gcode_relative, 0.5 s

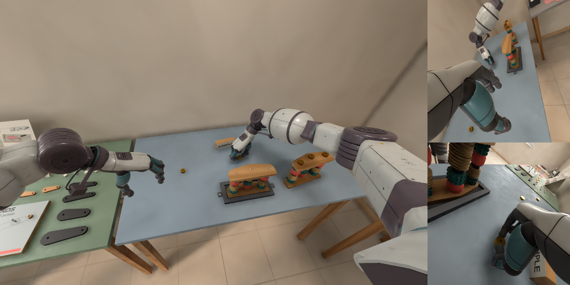R 705 -333 794, 0 0 -100, -18 98 0, 7, tips 25 39 132, 26 79 135, 9 54 81. L 500 118 1028, -1 0 -100, -34 94 0, 79, tips 22 -8 153, 34 -107 155, 9 -108 155. Camera 139 -22 1528, 69 -19 -70, -27 -96 0

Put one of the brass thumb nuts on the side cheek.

T1 G91 G1 X-48.6 Y29.5 Z125.2 A0.0 B0.0 C17.7 S0.0
T1 M100 (thumb) 0.2 1.0 -0.6
T1 M100 (middle) 0.0 1.2 -1.0
T2 G91 G1 X0.0 Y-0.1 Z0.0
